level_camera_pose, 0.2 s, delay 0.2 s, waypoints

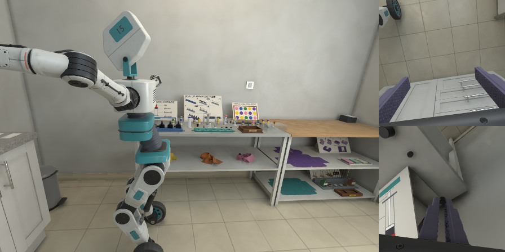R -460 371 1860, 22 94 27, -76 -1 65, 11. L -602 224 433, 0 100 0, 9 0 -100, 128. Base. Camera 469, 1 28 96, 100 -4 0
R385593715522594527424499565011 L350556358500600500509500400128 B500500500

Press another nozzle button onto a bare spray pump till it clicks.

R379585693520594528418500558000 B499500500
